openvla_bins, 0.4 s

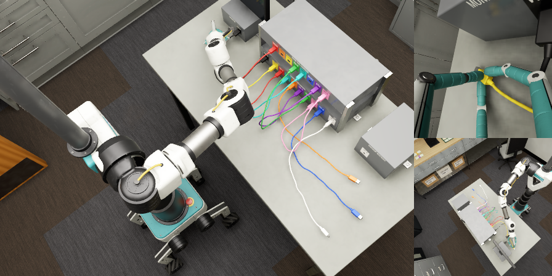R 36 -479 1721, -1 -53 85, 20 83 52, 6, tips 0 -5 196, 11 2 198, -11 4 198. Base. Camera 1428, -15 -36 -92

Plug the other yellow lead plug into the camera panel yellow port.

142 149 89 132 138 154 25 128 128 128 128 128 128 128 128 128 128 128 128
